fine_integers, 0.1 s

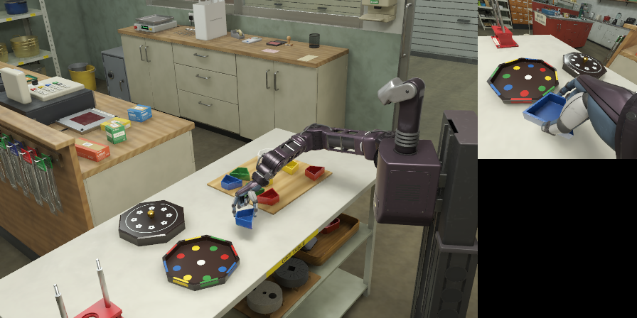R 544 -14 103, -5 48 -88, 100 4 -4, 36, tips 12 6 105, 13 72 105, 5 38 53, -9 36 47, -19 35 43. Base. Camera 262 1317 1013, 19 -87 -46, -98 -19 -5
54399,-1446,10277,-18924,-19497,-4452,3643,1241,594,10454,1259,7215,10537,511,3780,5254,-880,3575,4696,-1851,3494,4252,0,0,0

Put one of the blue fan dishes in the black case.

55828,4132,10319,-20093,-18474,-4771,2126,1375,2532,10262,1375,5311,10341,511,3782,5246,-897,3592,4683,-1823,3493,4241,2,3,0
